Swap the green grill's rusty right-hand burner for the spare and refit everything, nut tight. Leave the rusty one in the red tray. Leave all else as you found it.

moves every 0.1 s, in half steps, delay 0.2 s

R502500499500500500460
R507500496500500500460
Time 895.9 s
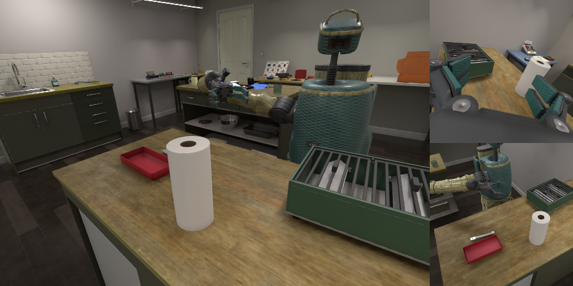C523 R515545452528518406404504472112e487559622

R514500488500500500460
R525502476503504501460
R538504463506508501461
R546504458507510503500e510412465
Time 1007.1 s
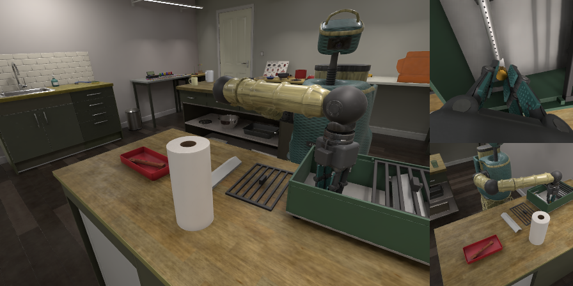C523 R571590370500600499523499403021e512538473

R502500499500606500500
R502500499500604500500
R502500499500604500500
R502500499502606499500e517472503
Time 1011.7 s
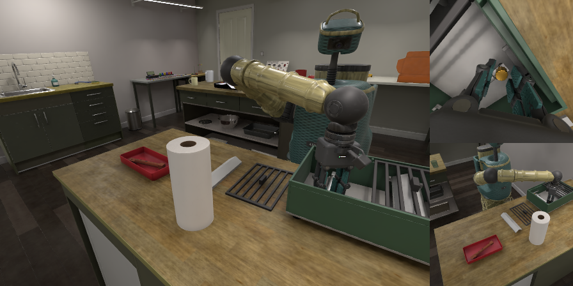C523 R572590370500600500403500474034e518525476

R500500500500394500500
R500500500500394500500
R500500500500394500500
R500500500500396500500
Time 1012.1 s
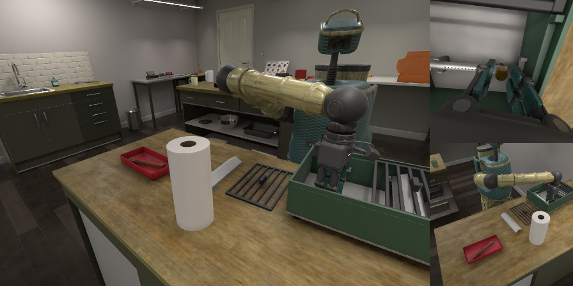C523 R572590370500600500442500419034e514533474

R500498500500396500500
R501500502500394500500
R502500499500394500500
R502500499500396500500
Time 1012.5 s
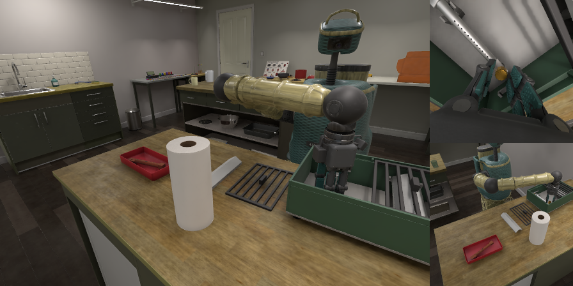C523 R571590370500600500516500401034e512540473

R500500500498396501500
R501502502498394501500
R500500500500394500500
R502500499501404502500
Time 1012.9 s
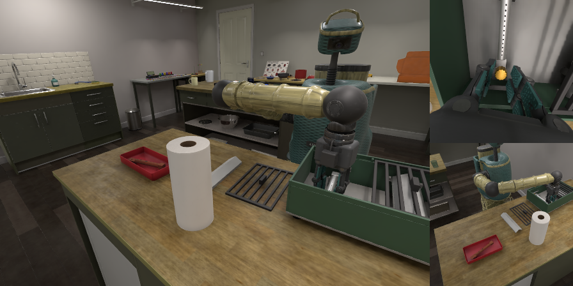C523 R572590370500600499581499441034e510546471

R502500499501424502500
R501498502500450500500
hold
R500500500500496500500
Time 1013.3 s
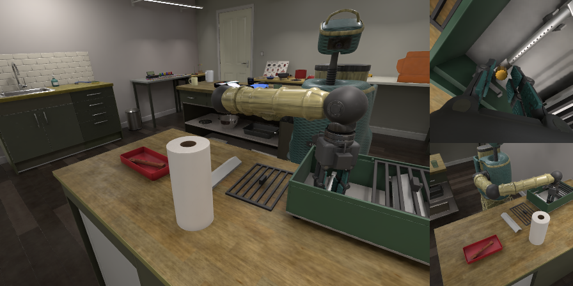C523 R572590370500600500600500504034e510549470

hold
R500500500500500500500
hold
hold
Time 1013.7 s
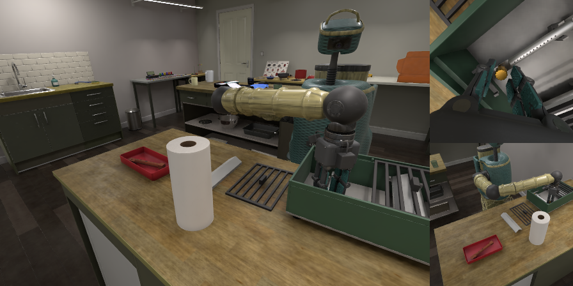C523 R572590370500600500600500506034e510549470

hold
R502500499500500500466
hold
R500500500
hold
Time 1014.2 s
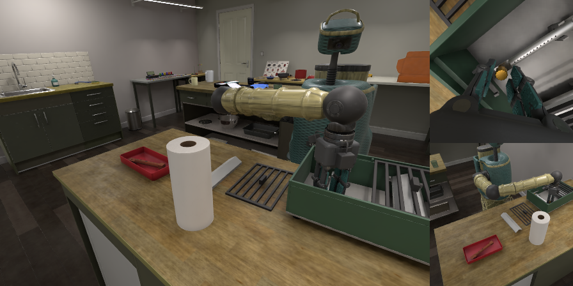C523 R571590370500600500600500506022e510550470

R498500501500502500500
R498500501500522500500
R500500500500546500500
R500500500500574500500
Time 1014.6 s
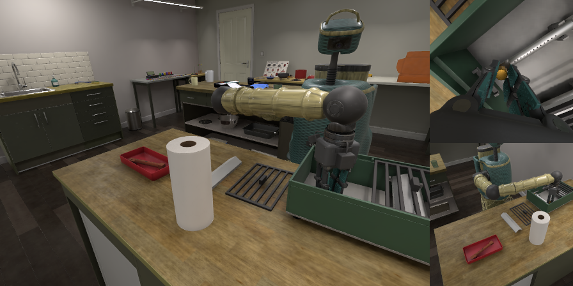C523 R571590370500600500600500500021e510549470

R500500500500594500500
R500500500500602500500
R500500500500604500500
R500500500500606500500e506478506
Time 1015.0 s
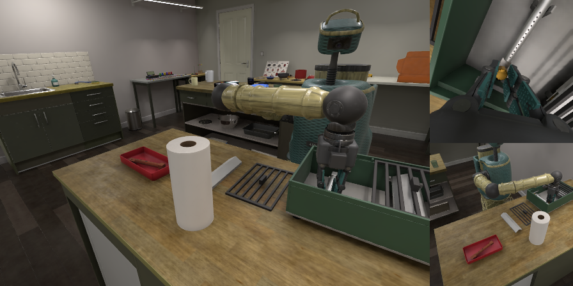C523 R571590370500600500586500448021e511544471

R500500500500606500500
R500500500500606500500
R500500500500606500500
R500500500500606500500
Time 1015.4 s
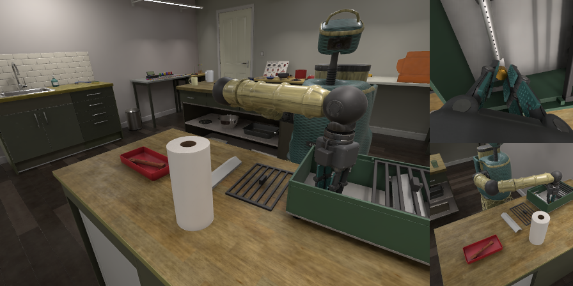C523 R571590370500600500515500401021e512539473

R500500500500606500500
R500500500500606500500
R500500500500604500500
R500500500500604500500
